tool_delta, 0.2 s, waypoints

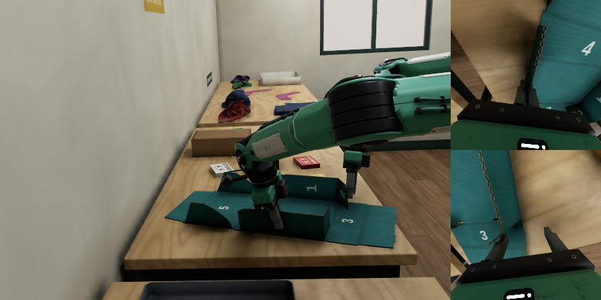R 338 478 1219, -12 98 -18, 34 21 92, 78. L 109 475 1027, 26 96 12, 34 -21 92, 3. Base. Camera 1316, -1 26 96, 100 5 0

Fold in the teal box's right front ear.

R501498501501500500501 L500500511499499499497 B500500500
